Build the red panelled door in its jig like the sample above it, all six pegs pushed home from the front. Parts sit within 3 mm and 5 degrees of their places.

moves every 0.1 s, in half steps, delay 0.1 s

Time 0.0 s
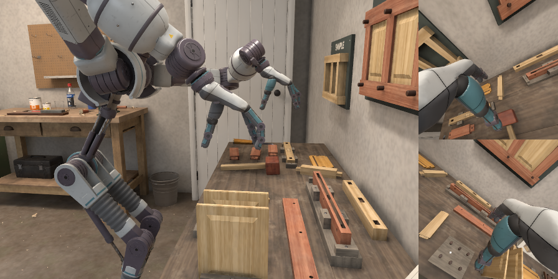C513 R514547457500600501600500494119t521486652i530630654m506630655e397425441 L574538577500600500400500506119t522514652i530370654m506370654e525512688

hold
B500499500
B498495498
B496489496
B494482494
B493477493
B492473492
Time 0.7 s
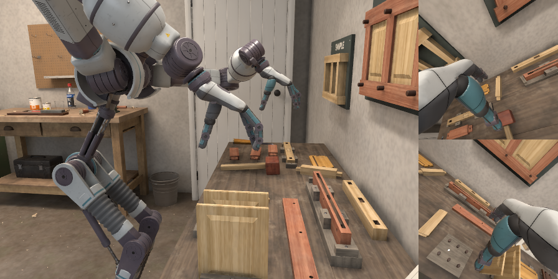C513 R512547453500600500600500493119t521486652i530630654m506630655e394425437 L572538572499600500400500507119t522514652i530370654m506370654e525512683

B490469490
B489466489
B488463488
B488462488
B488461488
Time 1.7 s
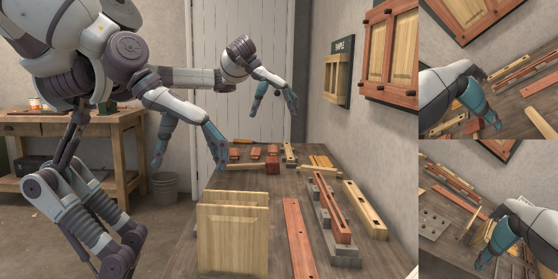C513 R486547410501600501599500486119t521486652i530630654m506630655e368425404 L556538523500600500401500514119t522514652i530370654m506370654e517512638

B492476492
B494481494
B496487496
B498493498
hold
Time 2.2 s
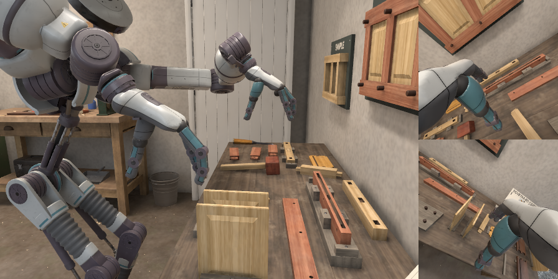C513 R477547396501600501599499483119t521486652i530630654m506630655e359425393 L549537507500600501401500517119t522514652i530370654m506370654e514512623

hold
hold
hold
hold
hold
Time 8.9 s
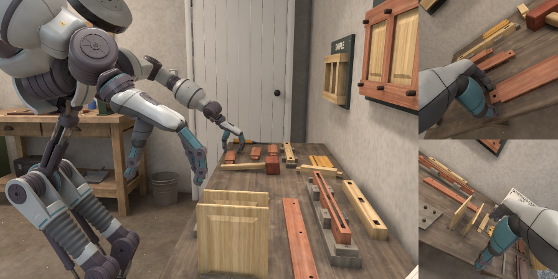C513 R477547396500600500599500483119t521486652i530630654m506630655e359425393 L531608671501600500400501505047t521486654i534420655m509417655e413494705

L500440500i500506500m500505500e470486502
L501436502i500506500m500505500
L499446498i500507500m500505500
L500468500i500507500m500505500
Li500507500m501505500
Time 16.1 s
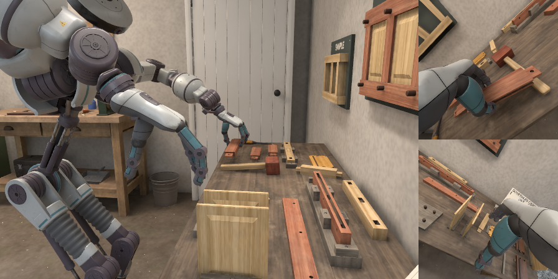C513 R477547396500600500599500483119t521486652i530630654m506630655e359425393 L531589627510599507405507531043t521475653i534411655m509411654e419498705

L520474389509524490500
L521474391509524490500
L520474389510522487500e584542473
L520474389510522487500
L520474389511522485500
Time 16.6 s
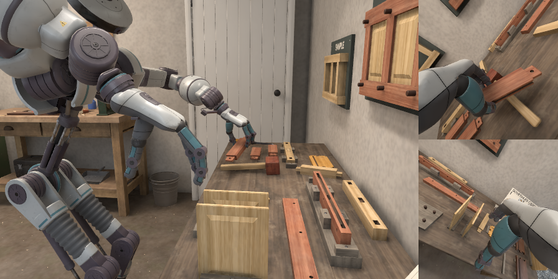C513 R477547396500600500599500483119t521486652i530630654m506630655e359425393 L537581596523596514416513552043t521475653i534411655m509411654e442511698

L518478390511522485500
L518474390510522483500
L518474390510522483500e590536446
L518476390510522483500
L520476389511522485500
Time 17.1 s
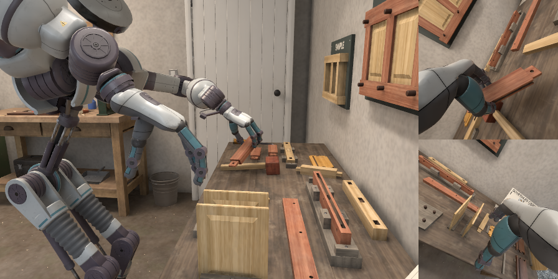C513 R477547396500600500599500483119t521486652i530630654m506630655e359425393 L542576571538591517428517567043t521475653i534411655m509411654e460521689

L519476392511522485500
L519476392512522482500e584524427
L518476390511522480500e581518424
L518476390511522480500
L519476392509522481500
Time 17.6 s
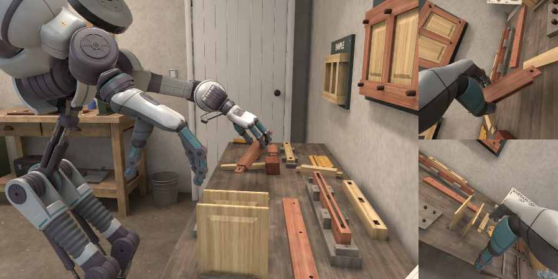C513 R477547396500600500599500483119t521486652i530630654m506630655e359425393 L548569540556581517447519583043t521475653i534411655m509411654e486529666

L517476393508520479500
L519476392510520478500t503474494e564510414
L517478391510520476500e560504411
L519476392510520476500e554500412
L517478393510520476500e548502412
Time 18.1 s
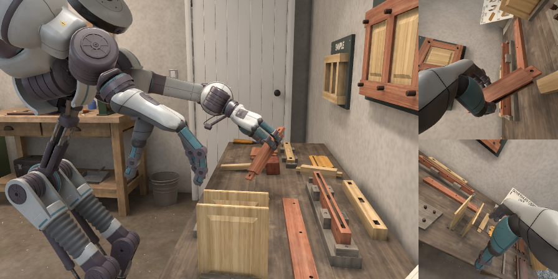C513 R477547396500600500599500483119t521486652i530630654m506630655e359425393 L554563512573567513466519592043t522475653i534411655m509411654e502531644

L519476392510520476500e545496411
L517480393510520478500
L520478394510520476500
L520478394509520475500e531494415
L520478394509518475500e528492418
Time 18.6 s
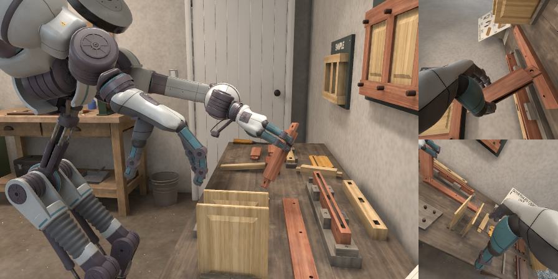C513 R477547396500600500599500483119t521486652i530630654m506630655e359425393 L559556484587550505486515598043t522475653i534411655m509411654e512531621

L520478394508518473500e525492416
L520480394506518473500e521494415
L521480396505518472500e517494417
L521480396507518471500
L523480395507520471500
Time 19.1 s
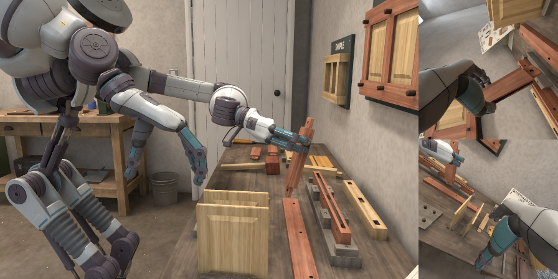C513 R477547396500600500599500483119t521486652i530630654m506630655e359425393 L565550456596527494504510599043t522475653i534411655m509411654e517529599

L523480395508520473500e508490421
L524482398506518473500e506488421
L527490410505516476500
L530504428505512481500
L535518455503508488500
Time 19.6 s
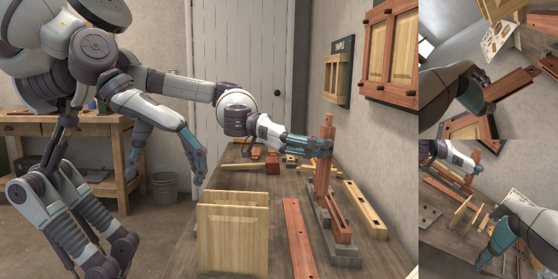C513 R477547396500600500599500483119t521486652i530630654m506630655e359425393 L570545433598508482518502598043t522475653i534411655m509411654e518527583

L537530475
L532530493
L523522499
L512510502
L503506501500502500500
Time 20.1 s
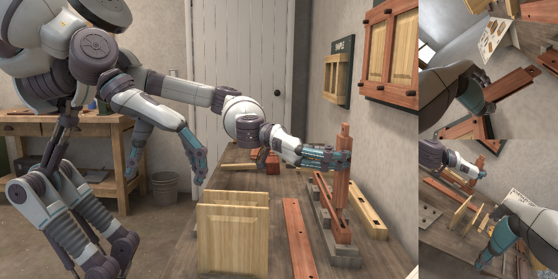C513 R477547396500600500599500483119t521486652i530630654m506630655e359425393 L578551428598505480520500598043t522475653i534411655m509411654e516532576

hold
hold
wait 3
L501498502
hold
hold
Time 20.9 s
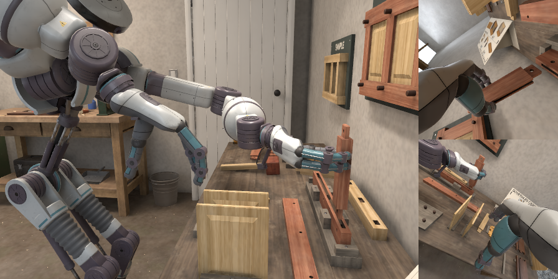C513 R477547396500600500599500483119t521486652i530630654m506630655e359425393 L578551428598505479521500598043t522475653i534411655m509411654e516532576

hold
L504506498502498499500
L508514499
L510520498502498499500e499502492
L511522500502498499500
L508518499
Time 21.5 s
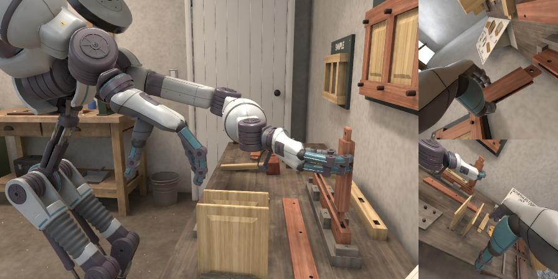C513 R477547396500600500599500483119t521486652i530630654m506630655e359425393 L579554428598504480520499598043t522475653i534411655m509411654e516533575

L504520500502500499500
L502516499
L500516500
L498516501
L498518501
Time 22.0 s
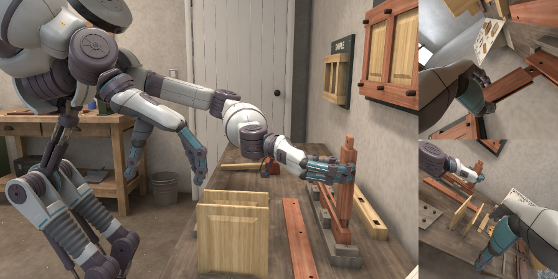C513 R477547396500600500599500483119t521486652i530630654m506630655e359425393 L580559428598504481519498598043t522475653i534411655m509411654e515536574

L500520500
L500524500
L501524502
L501524502
L500514500
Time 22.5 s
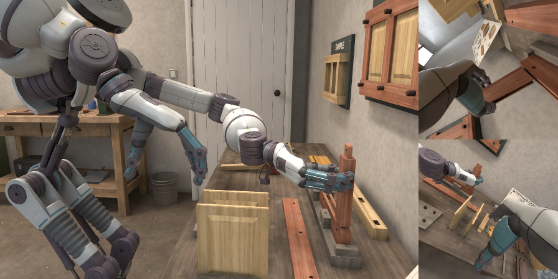C513 R477547396500600500599500483119t521486652i530630654m506630655e359425393 L580564428598504480520498598043t522475653i534411655m509411654e514540574

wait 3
Lt503480496i499511498m499509498
Lt501493499i500504499m500503499
Lt500501500i500499500m500499500
hold
Li500499500m500499500
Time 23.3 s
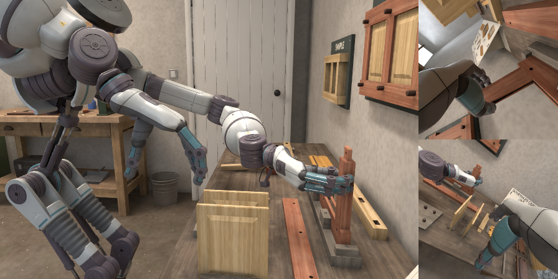C513 R477547396501600500599500483119t521486652i530630654m506630655e359425393 L580565428598504481520498598045t521476653i533410655m509410654e513541574

Lt501500500i500499500m500499500
Lt501502500i500497500m500497500
Lt501506500i500492500m500493500
Lt500510500i500490500m500490500
Lt500507500i500493500
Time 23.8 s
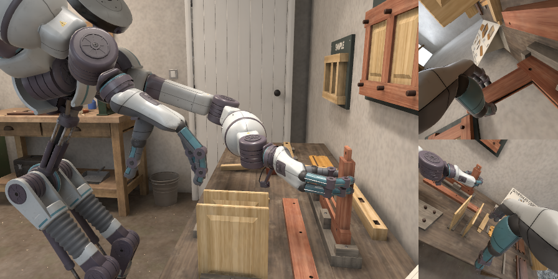C513 R477547396500600500599500483119t521486652i530630654m506630655e359425393 L580565428598504481520498598055t522480653i533404655m509405654e513541574

Lm500496500
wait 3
L500498500
hold
L496498502
L486496504e502492506
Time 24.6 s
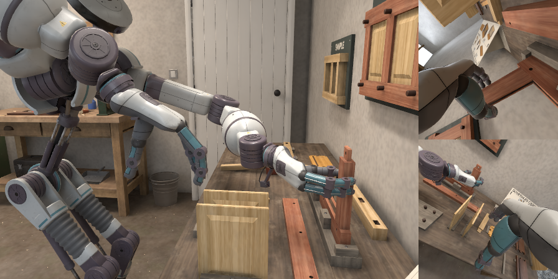C513 R477547396500600500599500483119t521486652i530630654m506630655e359425393 L580565428598504481520498598066t521486653i534399655m509399654e513541574

L473494507e504492509
L455490512e503496518
L443492520499498503500e502502525
L447492538496494506500e500506537
L460498560493492509500e497512554
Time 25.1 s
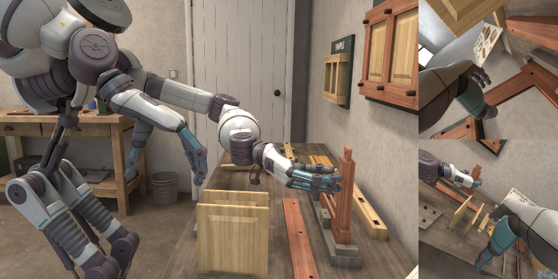C513 R477547396501600501599500483119t521486652i530630654m506630655e359425393 L570563431598505481519499598066t521486653i534399655m509399654e514540580

L479506585490488513500e494520572
L491510602489484515500e489522583
L497516610488482518500e487524586
L498514612486482519500e482522590
L499514611486482519500e479522589
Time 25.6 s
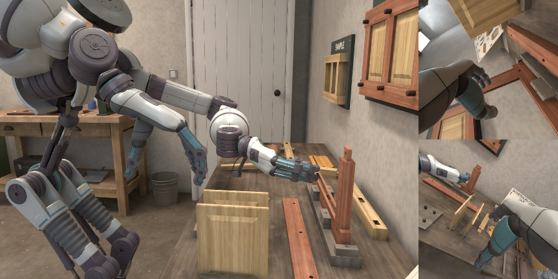C513 R477547396501600501599500483119t521486652i530630654m506630655e359425393 L566566452598515491508508599066t521486653i534399655m509399654e512544596

L497514610488482518500e477518588
L499514611488482518500e474516587
L499514611485482517500e470512587
L500516613486482519500e467510586
L498514612488482518500e465504587
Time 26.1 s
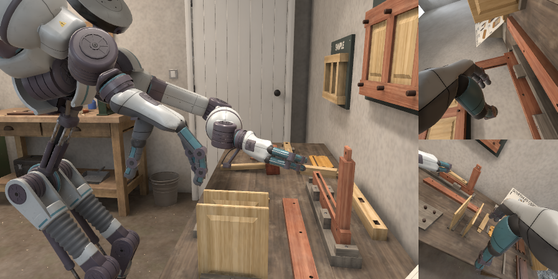C513 R477547396501600501599499483119t521486652i530630654m506630655e359425393 L565570483595532503490520597066t521486653i534399655m509399654e505548623

L498516612488482518500e462502585
L499514611488482518500e460498584
L499516611488482518500e459494583
L499512611488482518500e457490583
L499514609488482518500e453486585
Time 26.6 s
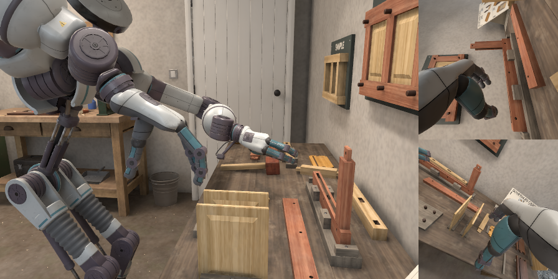C513 R477547396501600501599500483119t521486652i530630654m506630655e359425393 L564574512587548512472527592066t521486653i534399655m509399654e495548645

L499514611486482519500e450482582
L499514611486482519500e447478581
L498516612489484520500e444474578
L499514611488484518500e443468576
L499514611488482518500e442466573
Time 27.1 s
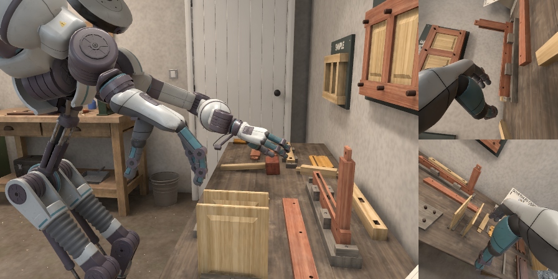C513 R477547396501600501599499483119t521486652i530630654m506630655e359425393 L564579541575564518454531583066t521486653i534399655m509399654e481541666

L499516611488482518500e440464569
L500514613489484520500e439460565
L500516613489484520500e438456563
L500514613486482519500e436456560
L500516613486482519500e437452555
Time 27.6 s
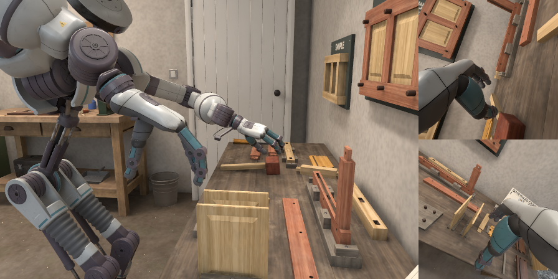C513 R477547396501600501599500483119t521486652i530630654m506630655e359425393 L563583570561577520437531572066t521486653i534399655m509399654e465531683

L498518614489482520500
L500514613489484520500
L500516613488484518500
L500514613488484518500
L498516614488482518500
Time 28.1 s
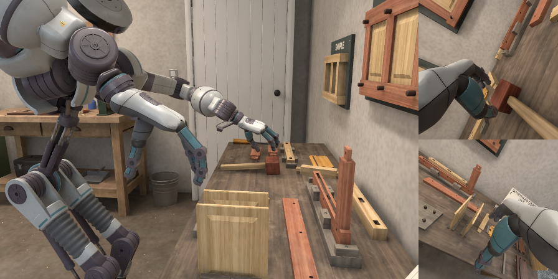C513 R477547396501600501599500483119t521486652i530630654m506630655e359425393 L562587596546587519424527559066t521486653i534399655m509399654e452522693

L500516613487482521500
L501518615487482521500
L501516615488484518500
L499516616488484518500
L499516616488484518500
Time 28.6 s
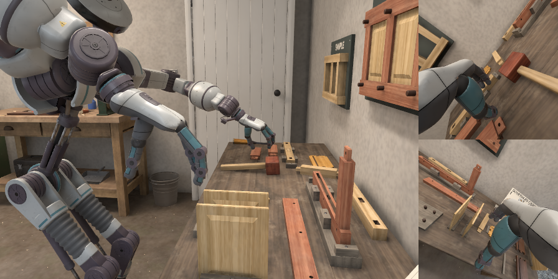C513 R477547396501600501599500483119t521486652i530630654m506630655e359425393 L561592628526595514412518543066t521486653i533399655m509399654e437511700

L501516615486482519500
L501518615487482521500
L498518614489484520500
L499516609488484518500
L499514600489484515500
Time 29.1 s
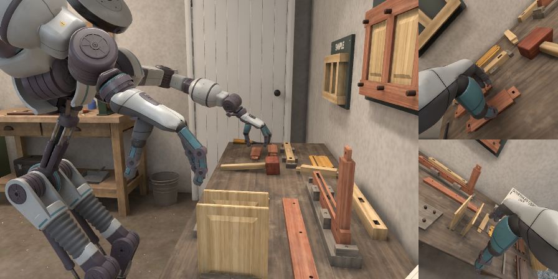C513 R477547396501600501599500483119t521486652i530630654m506630655e359425393 L561596654510599506405508529066t521486653i533399655m509399654e432507702

L501510578492488512500
L501508554495492509500
L500504526
L499502509
hold
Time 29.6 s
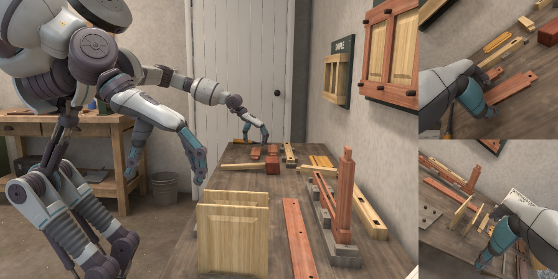C513 R477547396501600500599500483119t521486652i530630654m506630655e359425393 L560598671500600500402500520066t521486653i533399655m509399654e431506702

hold
hold
hold
L498502501
hold
hold
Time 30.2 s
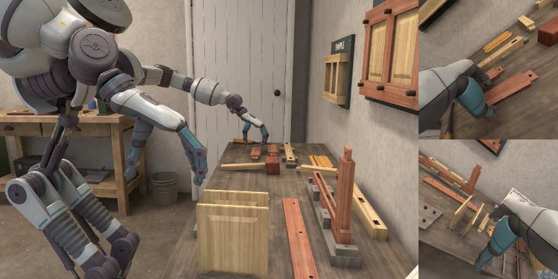C513 R477547396500600500599500483119t521486652i530630654m506630655e359425393 L560598671500600500402500520066t521486653i533399655m509399654e431506702

hold
L504514498
L508530499
L508546499
L504548500t500497500i500502500m500502500
L501538497t500493500i500505500m500505500
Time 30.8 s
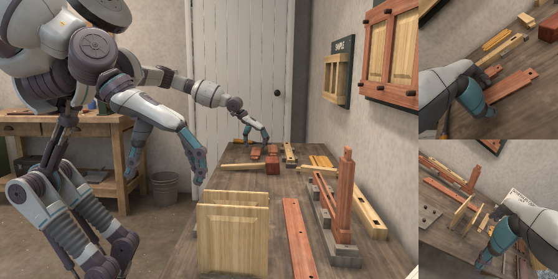C513 R477547396500600500599500483119t521486652i530630654m506630655e359425393 L561605671500600500402500520066t521486653i533399655m509399654e434509701

L500522500t500494500
Lt500495500i500505500m500505500
Lt500496500i500505500m500505500
Li500505500m500505500
Lt500497500i500505500m500505500
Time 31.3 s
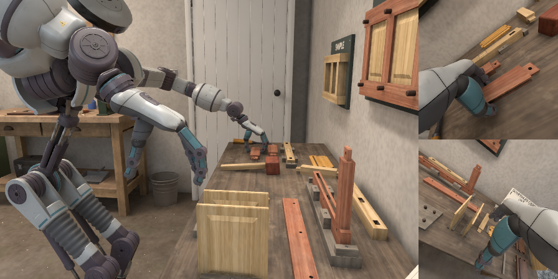C513 R477547396501600500599500483119t521486652i530630654m506630655e359425393 L561609671500600500402500520052t522478653i534406655m509406654e435510701

Lt500496500i500505500m500505500
Li500501500m500505500
Lt500499500i500501500m500501500
Lt500490499i500505499m500504499
Lt501480496i499510498m499508497
